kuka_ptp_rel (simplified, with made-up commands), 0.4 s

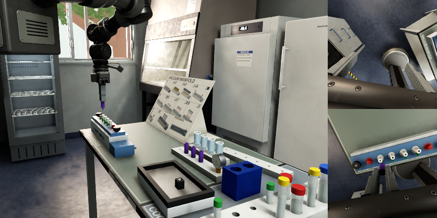R joints 91 7 -111 87 -69 2 37, 524 -73 179, 0 0 -100, -74 -68 0, 15. L joints -34 145 30 104 -60 36 145, 503 385 452, 0 0 -100, 0 -100 0, 110. Torso joints 867. Base. Camera -502 -669 362, 94 28 -20, 29 -96 0

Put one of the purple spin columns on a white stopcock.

R: PTP_REL {A1 -1.32, A2 -1.18, A3 -0.53, A4 -2.23, A5 0.66, A6 -0.45, A7 -0.88}
R: GRIP(8.0)
L: PTP_REL {A1 -0.04, A2 -0.12, A3 -0.13, A4 -0.12, A5 0.03, A6 -0.01, A7 -0.23}
